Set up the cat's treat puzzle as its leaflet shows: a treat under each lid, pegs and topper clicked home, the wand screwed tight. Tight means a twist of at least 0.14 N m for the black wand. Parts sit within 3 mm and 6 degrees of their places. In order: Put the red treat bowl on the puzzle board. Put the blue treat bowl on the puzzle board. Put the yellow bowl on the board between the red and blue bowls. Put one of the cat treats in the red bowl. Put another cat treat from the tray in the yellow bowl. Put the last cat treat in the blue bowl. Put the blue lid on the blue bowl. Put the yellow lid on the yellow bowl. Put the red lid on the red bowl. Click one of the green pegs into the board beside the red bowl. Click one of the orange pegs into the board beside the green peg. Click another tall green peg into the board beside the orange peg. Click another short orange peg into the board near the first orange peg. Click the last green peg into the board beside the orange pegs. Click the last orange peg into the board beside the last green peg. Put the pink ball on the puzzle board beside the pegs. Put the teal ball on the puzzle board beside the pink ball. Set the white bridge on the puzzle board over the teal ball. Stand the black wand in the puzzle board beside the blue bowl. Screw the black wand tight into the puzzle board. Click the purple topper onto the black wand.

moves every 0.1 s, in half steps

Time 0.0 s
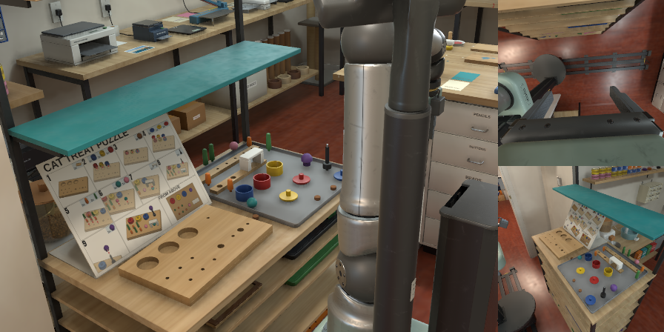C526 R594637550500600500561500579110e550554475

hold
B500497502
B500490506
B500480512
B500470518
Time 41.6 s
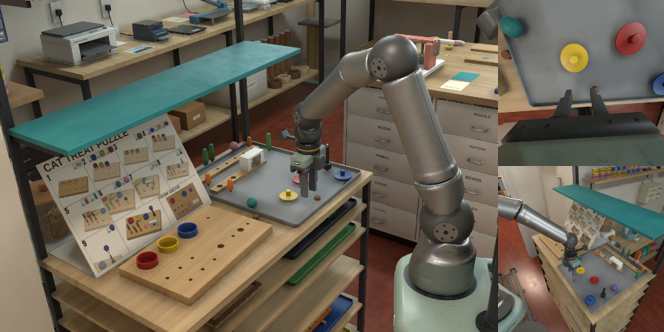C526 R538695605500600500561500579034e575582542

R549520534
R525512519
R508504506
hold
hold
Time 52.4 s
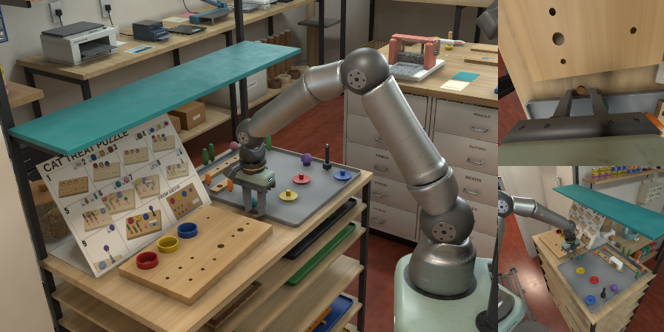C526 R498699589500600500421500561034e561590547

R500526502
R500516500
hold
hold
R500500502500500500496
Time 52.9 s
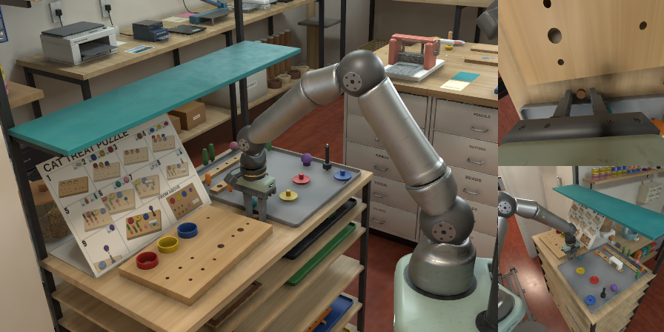C526 R498703589500600500421500561034e559591548

hold
R500500500500500500496
hold
R500500500500500500496
hold
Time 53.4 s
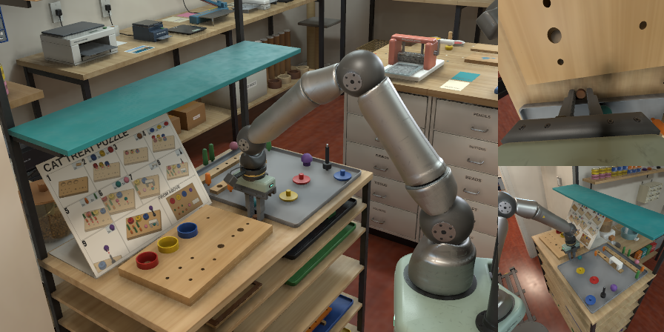C526 R498703589500600500421500561022e559591548

R500500500500500500496
hold
R500500500500500500496
hold
R500498500500500500496
R500494500
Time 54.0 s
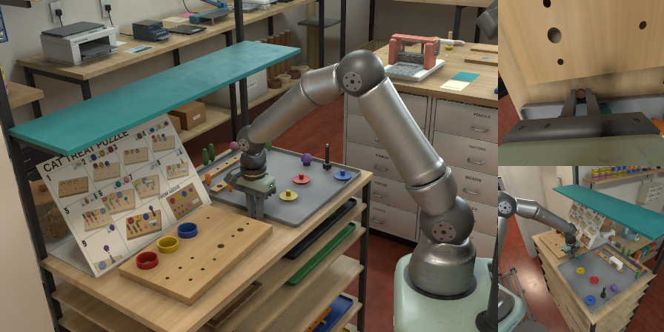C526 R498703589500600500421500561017e559591548

R500488500
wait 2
R500500500
hold
R500498500
R500490500
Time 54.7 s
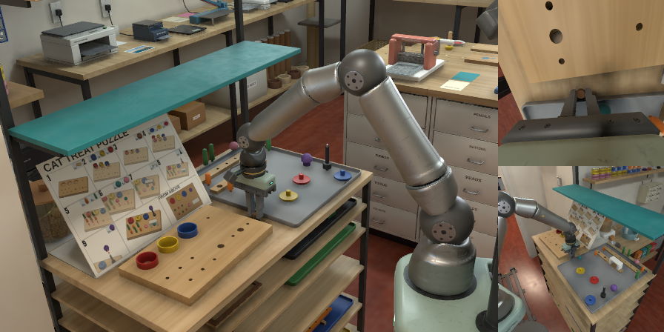C526 R498701589500600500421500561017e560590547

R500480500
R500472500
R496466498
R477466483
R455468466
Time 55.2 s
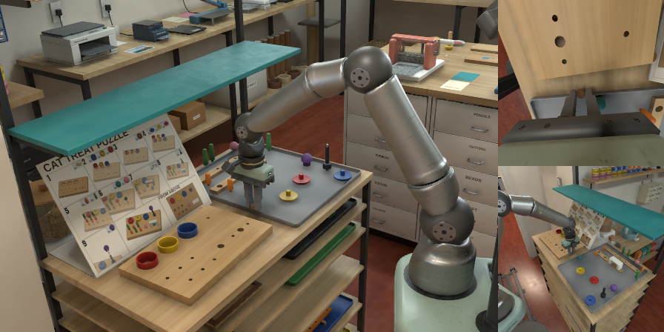C526 R496693587500600500421500561017e562588546

R436474451
R424476445e465516476
R419478438
R415482436
R413486436
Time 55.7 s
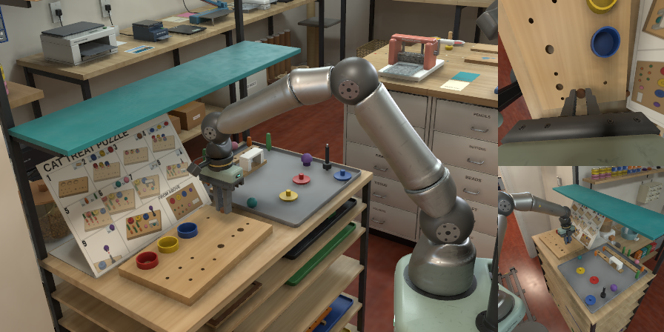C526 R476687572500600500421500561017e553593540

R413490436
R415494434
R415500436
R420508444
R432516453
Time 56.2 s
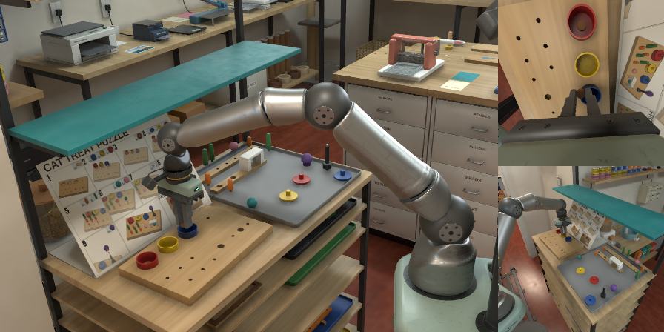C526 R452686555500600500421500561017e538605535

R449524466
R463528476
R480520489
hold
hold
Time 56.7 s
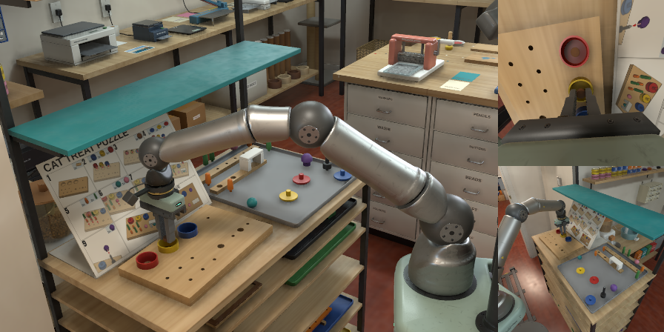C526 R444691549500600500421500561017e531613534

hold
R500504502
R500510502
R500520500
R500526500
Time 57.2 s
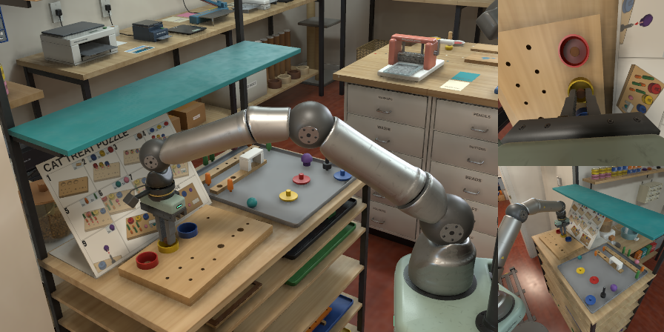C526 R444693549500600500421500561017e530613534

R500526500
R502524500
R500518500
R500510500
hold
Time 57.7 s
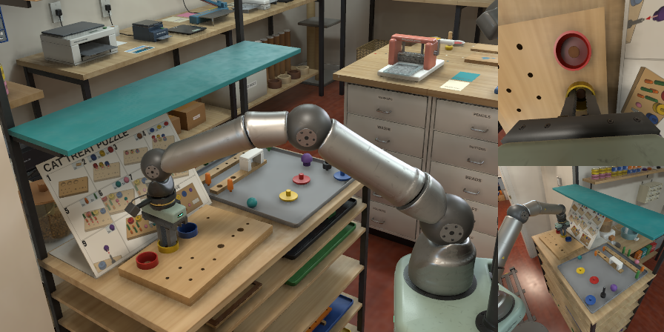C526 R444699549500600500421500561017e529614534

R500502500500500500514
R500502500500500500503
R500498500
R500488500
R500480502
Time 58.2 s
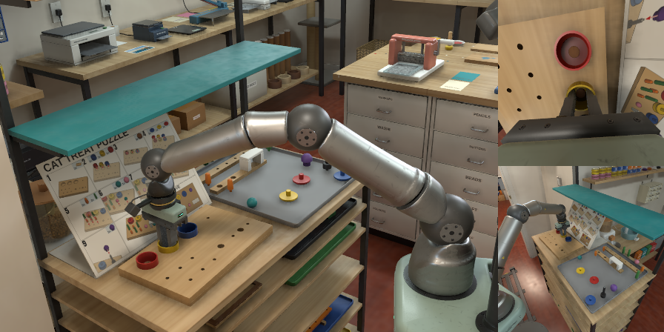C526 R444698549500600500421500561020e530614534

R500486502
R500496500
hold
hold
R500488500500500500496
R500476500
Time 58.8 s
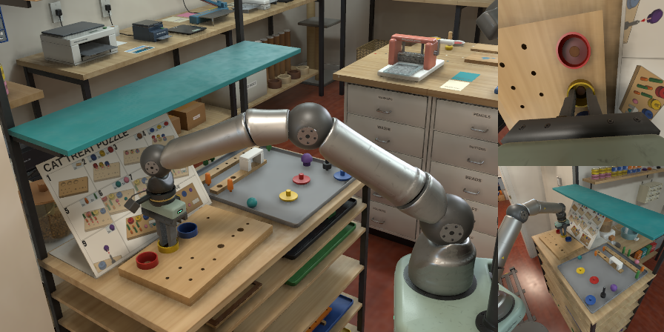C526 R444695549500600500421500561016e530613534

R500468500
R502466502500502500500
R508474504502508502500
R516486509502516502500
R519492517502526504500
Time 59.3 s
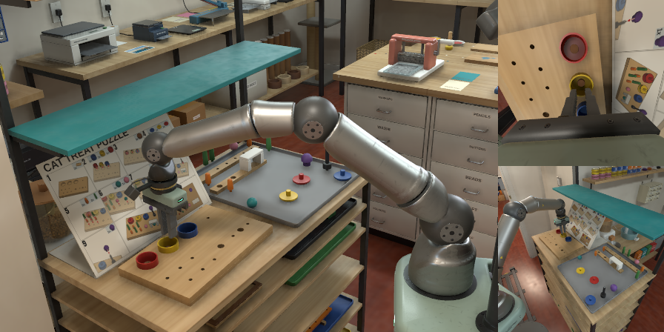C526 R446688550499600501425498566016e533610533

R519494527502534504500
R521496533502538504500
R520498537502536504500e514482495
R520496541502536504500e514484497
R520498543500536506500e514486503
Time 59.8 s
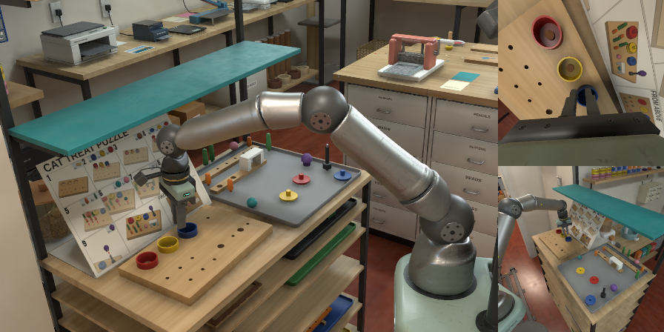C526 R451687559495600504451494587016e538604533

R522500551500536506500e514488507
R522500551502538506500e512490509
R520502551502538506500
R520504553500536506500
R518506553500536506500
